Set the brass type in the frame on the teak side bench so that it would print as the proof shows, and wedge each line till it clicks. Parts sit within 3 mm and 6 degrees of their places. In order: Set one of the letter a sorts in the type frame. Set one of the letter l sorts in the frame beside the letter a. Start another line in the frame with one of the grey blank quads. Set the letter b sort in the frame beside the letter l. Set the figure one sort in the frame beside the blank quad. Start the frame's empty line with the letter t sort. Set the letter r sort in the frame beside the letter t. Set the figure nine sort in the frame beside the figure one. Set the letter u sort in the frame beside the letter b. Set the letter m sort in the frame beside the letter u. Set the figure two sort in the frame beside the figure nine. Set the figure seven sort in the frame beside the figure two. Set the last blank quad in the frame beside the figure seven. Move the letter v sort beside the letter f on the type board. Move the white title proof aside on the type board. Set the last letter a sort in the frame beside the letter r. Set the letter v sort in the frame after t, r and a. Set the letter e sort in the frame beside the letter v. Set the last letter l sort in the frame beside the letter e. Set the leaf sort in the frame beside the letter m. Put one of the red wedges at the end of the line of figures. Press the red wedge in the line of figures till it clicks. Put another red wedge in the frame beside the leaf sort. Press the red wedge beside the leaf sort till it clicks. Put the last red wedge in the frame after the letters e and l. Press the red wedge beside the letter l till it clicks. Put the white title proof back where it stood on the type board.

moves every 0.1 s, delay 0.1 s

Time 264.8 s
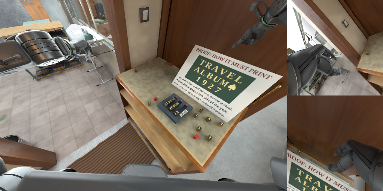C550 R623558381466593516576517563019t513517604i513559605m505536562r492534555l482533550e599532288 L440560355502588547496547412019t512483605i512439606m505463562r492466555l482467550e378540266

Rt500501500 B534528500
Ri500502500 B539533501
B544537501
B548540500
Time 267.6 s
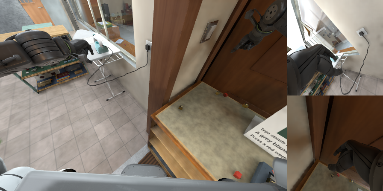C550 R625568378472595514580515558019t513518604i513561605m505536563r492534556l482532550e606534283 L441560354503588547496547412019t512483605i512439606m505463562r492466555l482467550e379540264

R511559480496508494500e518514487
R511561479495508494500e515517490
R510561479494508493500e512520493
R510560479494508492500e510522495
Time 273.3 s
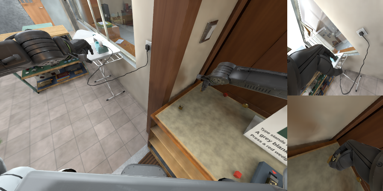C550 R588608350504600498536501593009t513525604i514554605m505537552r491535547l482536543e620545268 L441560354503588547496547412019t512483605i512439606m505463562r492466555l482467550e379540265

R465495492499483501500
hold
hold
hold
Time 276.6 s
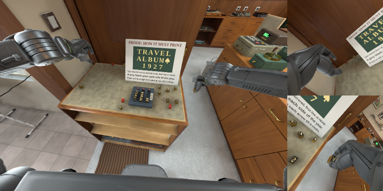C550 R578607348503600497522502598009t513525604i514554605m505537552r491535547l482536543e620544266 L440559354502588547495547412019t512483605i512439606m505463562r492466555l482467550e380540266

B491482474
Rt503514496i501487496r500501500
hold
hold
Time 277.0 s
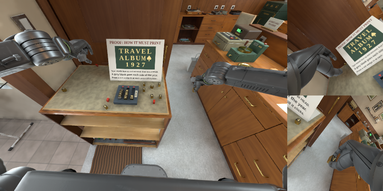C550 R578607349503600497521502598009t514525604i513554605m505537552r491536547l482536543e618544270 L440560355502588547496547412019t512483605i512439606m505463562r492466555l482467550e378540265

hold
hold
Rt500514496
hold
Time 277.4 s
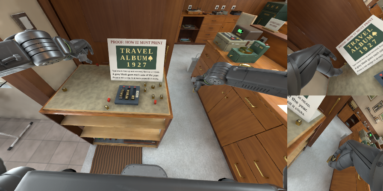C550 R579607348503600497522502598009t515525605i513554605m505537552r491536547l482536543e619544269 L441560354503588547496547412019t512483605i512439606m505463562r492466555l482467550e379540265

hold
hold
R500499499
hold
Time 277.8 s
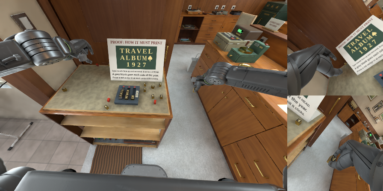C550 R579607348504600497522502598008t514525605i513554605m505537552r491536547l482536543e620544269 L441560354503588547496547412019t512483605i512439606m505463562r492466555l482467550e379540265

Rt499514495
hold
R499499499500499500500
R492496499500493500500
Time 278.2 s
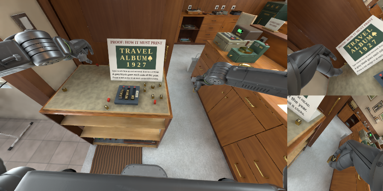C550 R579607348503600497522502598008t513525604i513555605m505537552r491536547l482536543e619544269 L441560354503588547496547412019t512483605i512439606m505463562r492466555l482467550e379540265

R482493499500485500500
R469494499500479500500
R458497499500475500500
R450502500500474500500e486496520
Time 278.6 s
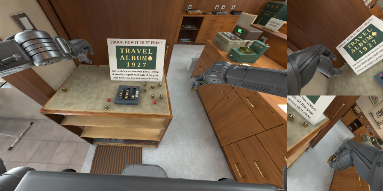C550 R573605348504600497506502600008t513525604i513555605m505537552r491536547l482536543e618543271 L441560354503588547496547412019t512483605i512439606m505463562r492466555l482467550e379540265

R445505501500474500500e481494525
R442507501500474501500
R440507502500474501500
R439508502500474501500
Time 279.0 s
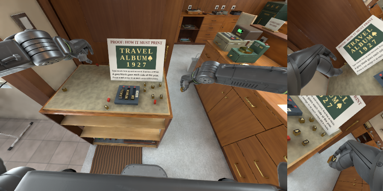C550 R555607349505600498477503597008t513525604i513555605m505537552r491536547l482536543e612542279 L441560354503588547496547412019t512483605i512439606m505463562r492466555l482467550e379540265

R439508502500474501500
R440508503499474501500e468502531
R441508503499474502500e466503530
R442508504500474502500e464504529
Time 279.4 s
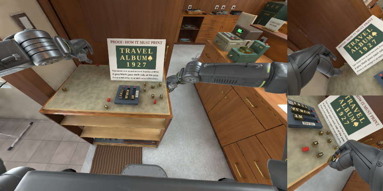C550 R536610350505600499450504587008t513525604i513555605m505537552r491536547l482536543e602542289 L441560354503588547496547412019t512483605i512439606m505463562r492466555l482467550e379540265

R442508504500475502500
R444507504500475502500
R445507504500475502500
R447506504500474502500
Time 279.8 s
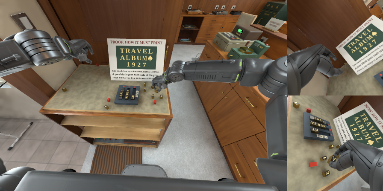C550 R518613352504600499428504569008t513525604i513555605m505537552r491536547l482536543e591545298 L441560354503588547496547412019t512483605i512439606m505463562r492466555l482467550e380540265

R449506504500474502500
R451505503500474502500
R452505503501474503500e460527516
R455505503501474502500e459526513
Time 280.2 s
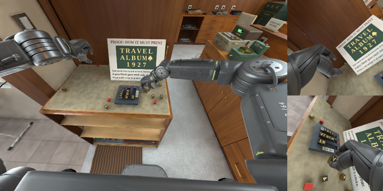C550 R501615354503600499411503545008t513525604i513555605m505537552r491536547l482536543e579553304 L441560354503588547496547412019t512483605i512439606m505463562r492466555l482467550e380540265

R459506503501474502500e457525511
R465509502500475502500
R472511501500475502500
R483509500500482502500
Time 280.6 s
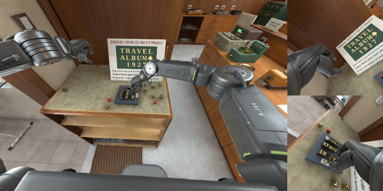C550 R488618355501600500402501518008t512525604i513555605m505537552r491536547l482536543e566561307 L441560354503588547496547412019t512483605i512439606m505463562r492466555l482467550e380540264

R492505499
R498501499501496501500
hold
hold
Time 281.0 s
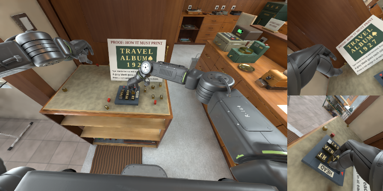C550 R484620355500600500400500506008t512525604i513555605m505537552r491536547l482536543e562564307 L441561354503588547496547412019t512483605i512439606m505463562r492466555l482467550e380540264

hold
R500505499499500495500
R500511498498500491500
R500512498498500491500
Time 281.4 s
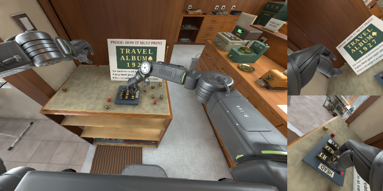C550 R484621355504600499400504505008t512525604i513555605m505537552r491536547l482536543e560564307 L441561354503588547496547412019t512483605i512439606m505463562r492466555l482467550e380540265

R500510498
R500506499500500499500
R500504499501500503500
R502503499501500507500
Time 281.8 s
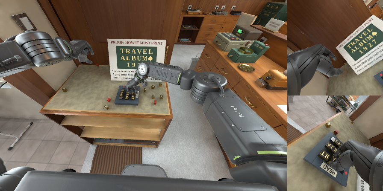C550 R484624355507600498400507505008t512525604i513555605m505537552r491536547l482536543e557565307 L441561354503588547496547412019t512483605i512439606m505463562r492466555l482467550e380540265

R504505498501500509500
R504506496500500508500
R503505494500500505500
hold
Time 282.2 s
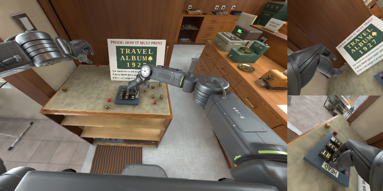C550 R484626355499600499400499505008t512525604i513555605m505537552r491536547l482536543e561569306 L441561354503588547496547412019t512483605i512439606m505463562r492466555l482467550e380540265

hold
hold
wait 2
Rt501513496i503486495
R502499498
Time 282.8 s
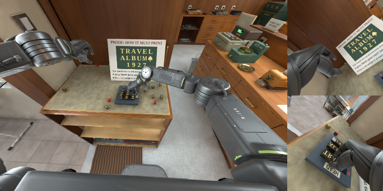C550 R484627354498600499400498505008t512525604i513555605m505537552r491536547l482536543e562569306 L441561354503588547496547412019t512483605i512439606m505463562r492466555l482467550e380540264

hold
hold
hold
Rt500506498i500493498
Rt500499500i500499500
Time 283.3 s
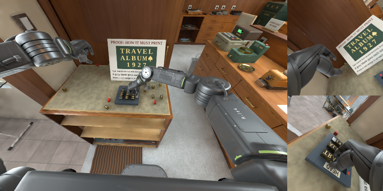C550 R485627354498600499400498505009t512525604i513555605m505537552r491536547l482536543e562569306 L441561354503588547496547412019t512483605i512439606m505463562r492466555l482467550e380540264

Ri500501500
Rt500498500i501501500
Rt500498500i500502500
Ri500501500
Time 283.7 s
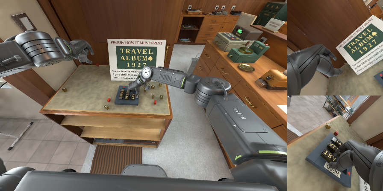C550 R485627354498600499400498505012t512523604i513558605m505537552r491536547l482536543e562569306 L441561354503588547496547412019t512483605i512439606m505463562r492466555l482467550e380540265

Ri500501500
R501499499t500498500
R501495499m500499505r500498502l500500502
R500489499t501498500m500500506r500498505l500499503
R500479499i499500500m500501506r500499504l501498505
